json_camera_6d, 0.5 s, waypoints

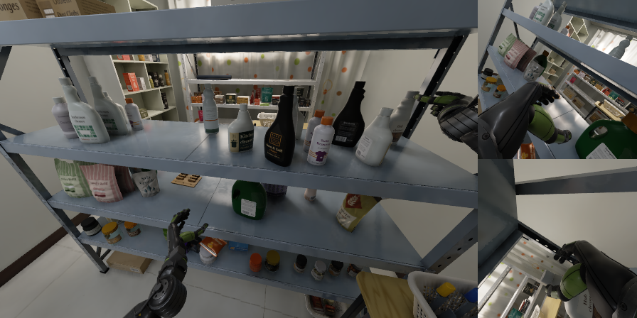R 638 -209 535, -6 -58 81, 100 -4 5, 55, tips 15 12 124, 24 82 125, 6 82 125, -10 40 66, -21 39 60. L -154 214 565, 47 -23 85, 84 42 -35, 71, tips 15 -4 124, 21 -90 125, 4 -90 125, -12 -90 122, -27 -88 109. Base. Head -7 30. Camera 1433, 0 -87 -50
{"right": {"position": [0.638, -0.209, 0.535], "rotation": [-0.001, -0.811, -0.585, 0.998, -0.037, 0.051], "gripper": 0.055, "thumb": [0.015, 0.012, 0.124], "index": [0.024, 0.082, 0.125], "middle": [0.006, 0.082, 0.125], "ring": [-0.010, 0.040, 0.066], "little": [-0.021, 0.039, 0.060]}, "left": {"position": [-0.154, 0.214, 0.565], "rotation": [0.279, -0.875, -0.396, 0.836, 0.424, -0.348], "gripper": 0.071, "thumb": [0.015, -0.004, 0.124], "index": [0.021, -0.090, 0.125], "middle": [0.004, -0.090, 0.125], "ring": [-0.012, -0.090, 0.122], "little": [-0.027, -0.088, 0.109]}, "base": [0.000, 0.000, 0.000], "head": [-0.121, 0.520]}

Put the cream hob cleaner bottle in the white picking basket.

{"right": {"position": [0.630, -0.231, 0.574], "rotation": [-0.001, -0.812, -0.584, 0.999, -0.033, 0.043], "gripper": 0.055, "thumb": [0.015, 0.012, 0.124], "index": [0.024, 0.082, 0.125], "middle": [0.006, 0.082, 0.125], "ring": [-0.010, 0.040, 0.066], "little": [-0.021, 0.039, 0.059]}, "left": {"position": [-0.154, 0.214, 0.566], "rotation": [0.278, -0.875, -0.396, 0.836, 0.424, -0.349], "gripper": 0.071, "thumb": [0.015, -0.004, 0.124], "index": [0.021, -0.091, 0.125], "middle": [0.004, -0.090, 0.125], "ring": [-0.012, -0.090, 0.122], "little": [-0.027, -0.092, 0.108]}, "base": [0.000, 0.000, 0.000], "head": [-0.121, 0.520]}
